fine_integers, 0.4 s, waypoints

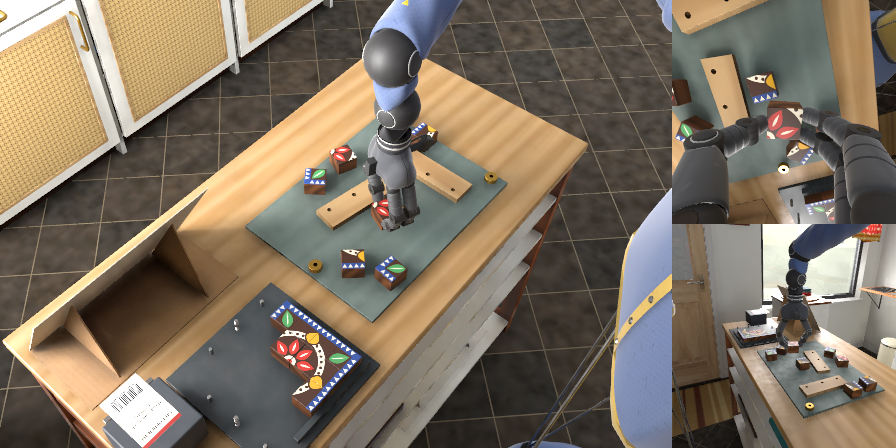R 569 -260 105, 1 0 -100, -71 71 -1, 39, tips 0 -31 176, 15 31 178, -15 30 178. Base. Camera 396 609 1189, 18 -58 -79, -95 -31 1
56859,-25995,10548,-12049,28975,-103,3904,0,-3101,17578,1517,3060,17755,-1517,3047,17760,0,0,0

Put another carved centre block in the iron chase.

59020,-14827,10669,-7036,30560,-33,2359,0,-1436,17072,1517,1608,17350,-1517,1595,17353,0,-1,3
